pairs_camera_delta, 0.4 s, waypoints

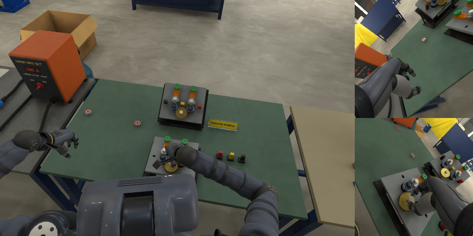R -27 191 951, -4 67 74, -36 -70 62, 5, tips 15 31 124, 16 58 125, 7 45 62, -10 43 56, -22 41 51. L -426 132 891, -4 67 75, -30 70 -65, 17, tips 15 -25 125, 15 -69 126, 7 -43 74, -10 -40 66, -21 -39 59. Base. Camera 938, 4 -67 -74

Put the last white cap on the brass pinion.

R: position x=+1 y=+3 z=+7 rotation rx=-2.1 ry=+0.1 rz=+0.3 grip=-5 thumb thumb_x=+1 thumb_y=+12 thumb_z=-3 index index_x=+1 index_y=-10 index_z=-4 middle middle_x=+0 middle_y=+0 middle_z=+0 ring ring_x=+0 ring_y=+0 ring_z=+0 little little_x=+0 little_y=+0 little_z=+0 | L: position x=+0 y=+0 z=+0 grip=+1 thumb thumb_x=+0 thumb_y=+0 thumb_z=+0 index index_x=+1 index_y=+0 index_z=+0 middle middle_x=+0 middle_y=+0 middle_z=+0 ring ring_x=+0 ring_y=+0 ring_z=+0 little little_x=+0 little_y=-1 little_z=-1 | base forward=+0 left=+0 turn_left=+0.0
